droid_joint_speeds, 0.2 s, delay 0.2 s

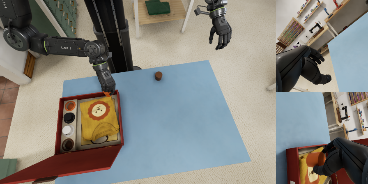R joints 21 25 -79 108 -16 -74 39, 369 -22 917, 26 -33 -91, 79 61 0, 23, tips 13 15 104, 13 63 105, 5 38 52, -8 35 47, -18 35 43. L joints 64 112 -131 115 -70 -30 153, 237 509 1003, 25 6 -97, -95 -19 -26, 40, tips 12 -13 104, 18 -66 105, 3 -66 105, -10 -66 102, -23 -68 92. Torso joints 929. Base. Camera 666 118 1529, -40 1 -91, 11 99 -4

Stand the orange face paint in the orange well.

[0.02, 0.13, 0.22, -0.06, 0.10, -0.14, 0.26, 0.91, 0.000, 0.000, 0.000, 0.000, 0.000, 0.000, 0.000, 0.000, 0.000, 0.000, 0.000, 0.000, 0.000, 0.000, 0.000, 0.00, 0.01, 0.00, 0.00, 0.00, 0.00, 0.00, 0.50, 0.000, 0.000, 0.000, 0.000, 0.000, 0.000, 0.000, 0.000, 0.000, 0.000, 0.000, 0.000, 0.000, 0.000, 0.000, -0.001, 0.000, 0.000, 0.00]
